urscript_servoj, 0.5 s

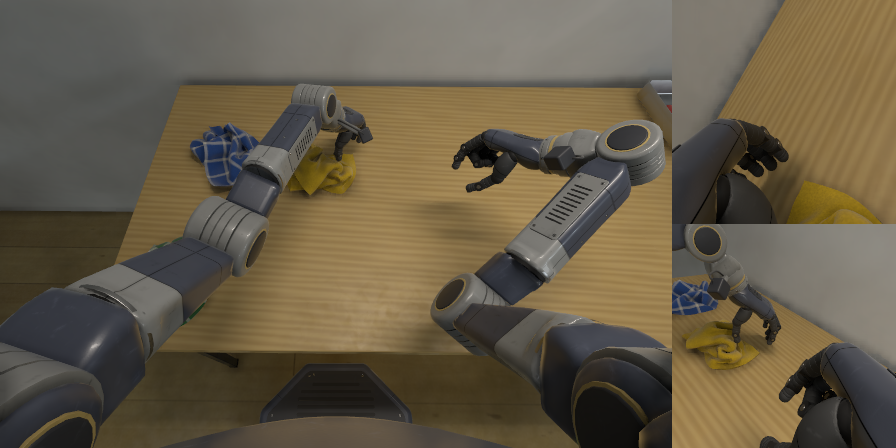R joints 1 32 40 93 35 -110 -39, 491 -245 982, -3 45 -89, 90 39 17, 21, tips 15 21 124, 15 72 125, 6 43 75, -10 40 66, -21 39 60. L joints -15 56 -12 29 19 -49 -20, 680 -31 852, 2 5 -100, -81 59 1, 64, tips 15 -9 124, 21 -89 125, 4 -88 125, -13 -89 122, -27 -82 109. Torso joints 635. Base. Head 0 60. Camera 101 -1 1479, 49 0 -87, 0 -100 0
servoj([0.0215, 0.5515, 0.6898, 1.6223, 0.6132, -1.9183, -0.6836]) # right
rq_move(199) # right
set_thumb([0.015, 0.021, 0.124]) # right
set_index([0.015, 0.072, 0.125]) # right
set_middle([0.006, 0.043, 0.075]) # right
set_ring([-0.010, 0.040, 0.066]) # right
set_little([-0.021, 0.039, 0.060]) # right
servoj([-0.2687, 0.9780, -0.2033, 0.5056, 0.3249, -0.8503, -0.3459]) # left
rq_move(84) # left
set_thumb([0.015, -0.009, 0.124]) # left
set_index([0.021, -0.089, 0.125]) # left
set_middle([0.004, -0.088, 0.125]) # left
set_ring([-0.013, -0.089, 0.122]) # left
set_little([-0.027, -0.082, 0.109]) # left
set_torso([0.635])
set_base([0.000, 0.000, 0.0000])
set_head([0.0002, 1.0504])

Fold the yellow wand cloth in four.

servoj([-0.3142, 0.9184, -0.2393, 0.5959, 0.0588, -0.8605, 0.1348]) # left
rq_move(160) # left
set_thumb([0.015, -0.022, 0.124]) # left
set_index([0.021, -0.072, 0.126]) # left
set_middle([0.004, -0.072, 0.125]) # left
set_ring([-0.013, -0.071, 0.122]) # left
set_little([-0.028, -0.072, 0.109]) # left
set_head([-0.0014, 1.0505])
